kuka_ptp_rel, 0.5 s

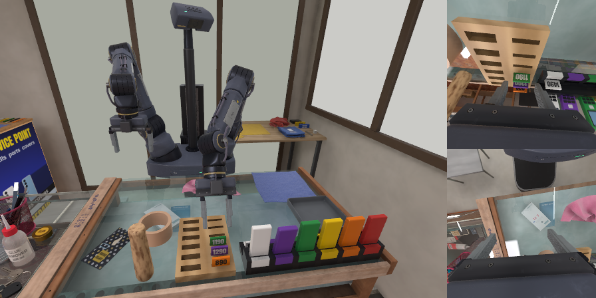R joints -51 10 -39 103 -14 74 17, 387 -183 1101, 0 0 -100, 0 100 0, 110. L joints -19 45 -6 82 -48 32 50, 662 107 994, 57 4 -82, -6 100 0, 56. Torso joints 532. Base. Camera 1100 83 1405, -91 8 -40, 8 100 2

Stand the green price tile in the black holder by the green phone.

L: PTP_REL {A1 1.45, A2 4.90, A3 -0.40, A4 -3.87, A5 -0.08, A6 -1.83, A7 -0.27}
